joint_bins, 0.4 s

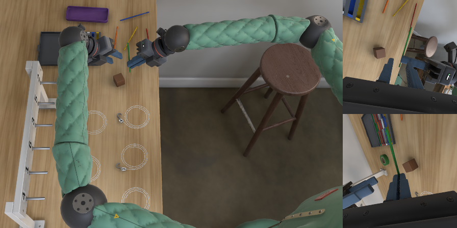R joints 86 27 -84 91 78 -47 101, 915 110 907, 41 62 -67, -37 -56 -74, 4. L joints 96 37 -91 71 127 -79 7, 944 160 956, -11 -59 -80, -40 -71 58, 30. Torso joints 504. Camera 251 584 2127, 31 -34 -89, -63 -77 7

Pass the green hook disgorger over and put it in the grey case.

120 131 133 132 114 151 133 0 121 117 132 115 135 129 115 70 128
